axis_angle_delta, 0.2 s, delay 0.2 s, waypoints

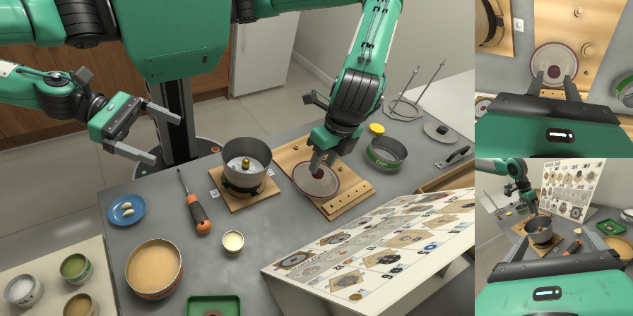R 507 -168 183, 63 73 -26, 76 -65 0, 110. L 637 174 73, 0 0 -100, 0 100 0, 42. Base. Camera 906 -230 550, -58 35 -74, 46 89 6

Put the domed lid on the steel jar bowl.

right position: 0.0 0.0 0.0; rotation: 0.54 0.83 -0.14 0.3
left position: 0.1 0.0 -2.3; rotation: 0.39 -0.11 -0.92 0.3
